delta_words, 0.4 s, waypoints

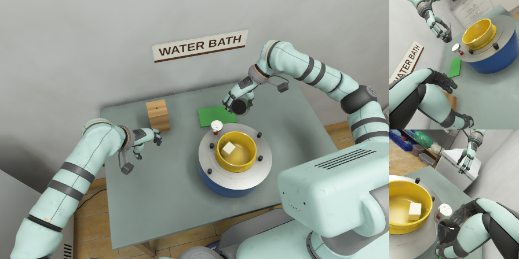R 149 661 483, 5 99 -14, -98 2 -18, 47, tips 12 6 104, 18 64 105, 3 65 105. L -127 669 337, 0 100 0, -68 0 -73, 56, tips 12 -5 105, 18 -73 105, 3 -73 105. Base. Camera 870, 1 85 52, 100 -1 0

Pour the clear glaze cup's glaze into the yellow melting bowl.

R left 2 down 11 near 27 tipaway 14 tipright 1 close 15t501512499i500493499m500496499 L right 0 close 1t500500500i500500500m500500500 B500500500
